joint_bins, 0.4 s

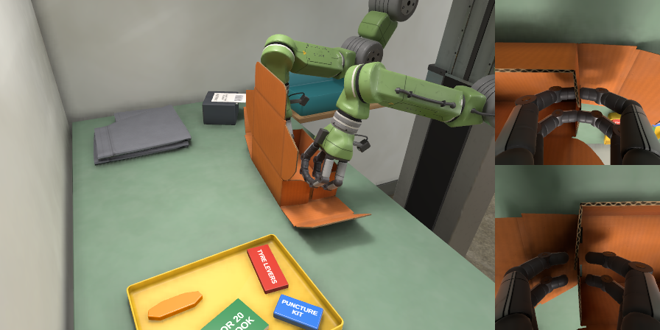R joints -15 -7 31 82 130 135 55, 452 -100 41, 0 0 -100, 1 100 0, 21, tips 19 -19 131, 18 18 131, -18 19 131, -18 -22 131. L joints -14 -26 33 100 144 102 69, 451 127 53, 38 -1 -93, 4 100 0, 0, tips 18 8 130, 18 -6 131, -18 -5 129, -18 5 129. Torso joints 763. Base. Camera 806 719 540, -26 -80 -54, -95 32 0

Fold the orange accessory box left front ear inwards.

128 129 126 127 130 125 130 36 127 128 128 128 128 127 128 127 128 128 129 128 128 128 128 128 128 128 128 0 128 128 128 128 128 128 128 128 128 128 128 128 128 128 128 128
